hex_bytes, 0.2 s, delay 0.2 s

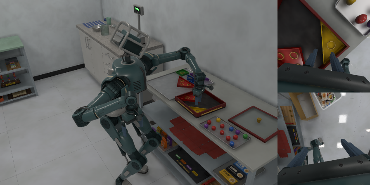R -73 901 1088, 0 100 0, -75 -1 -66, 110. L 393 1036 1541, 1 100 -1, -57 -1 -82, 42. Base. Camera 1118, -2 52 85, 100 5 0

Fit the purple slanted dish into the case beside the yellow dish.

80080080080080080000074B5A58137ED8066B39E9800800800
